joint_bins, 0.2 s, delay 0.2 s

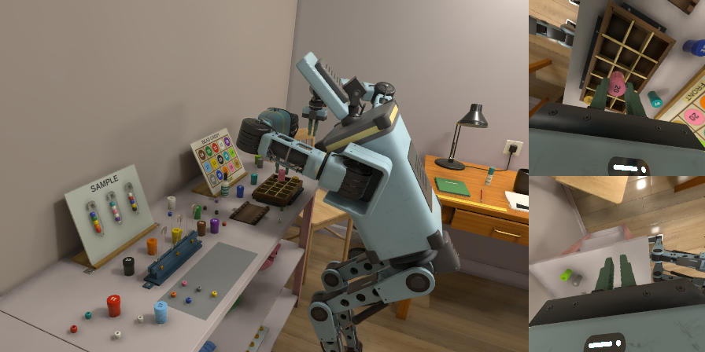R joints 38 113 7 121 115 -88 122, 380 -424 182, 0 -1 -100, -100 2 0, 13. L joints 136 4 -92 103 -78 87 -162, 396 -60 104, 0 0 -100, 98 19 0, 28. Torso joints 300. Base. Camera -43 1348 677, 32 -87 -38, -92 -37 8

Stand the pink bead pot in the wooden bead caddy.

128 128 128 128 128 128 128 30 126 120 127 125 126 126 131 52 128 128 128 128
